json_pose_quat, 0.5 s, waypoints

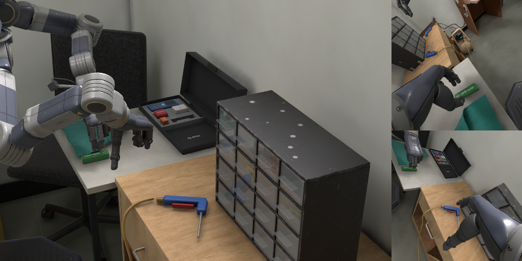R 407 -523 225, 0 0 -100, 67 74 0, 96, tips 15 -12 123, 23 106 124, 6 106 125, -10 40 66, -22 39 60. L 331 -123 43, 0 0 -100, -25 97 0, 36, tips 15 -22 124, 24 -72 126, 7 -72 126, -10 -41 66, -22 -39 60. Base. Camera 314 -1838 996, 17 86 -48, 98 -19 0
{"right": {"position": [0.407, -0.523, 0.225], "rotation": [0.001, -0.360, -0.933, 0.000], "gripper": 0.096, "thumb": [0.015, -0.012, 0.123], "index": [0.023, 0.106, 0.124], "middle": [0.006, 0.106, 0.125], "ring": [-0.010, 0.040, 0.066], "little": [-0.022, 0.039, 0.060]}, "left": {"position": [0.331, -0.123, 0.043], "rotation": [0.002, 0.125, -0.992, 0.000], "gripper": 0.036, "thumb": [0.015, -0.022, 0.124], "index": [0.024, -0.072, 0.126], "middle": [0.007, -0.072, 0.126], "ring": [-0.010, -0.041, 0.066], "little": [-0.022, -0.039, 0.060]}, "base": [0.000, 0.000, 0.000]}

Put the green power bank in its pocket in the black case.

{"right": {"middle": [0.005, 0.106, 0.125], "little": [-0.021, 0.039, 0.060]}, "left": {"position": [0.331, -0.124, 0.003], "rotation": [0.002, 0.120, -0.993, 0.000], "gripper": 0.025, "thumb": [0.015, -0.027, 0.124], "index": [0.024, -0.065, 0.126], "middle": [0.007, -0.065, 0.126], "little": [-0.021, -0.039, 0.060]}}
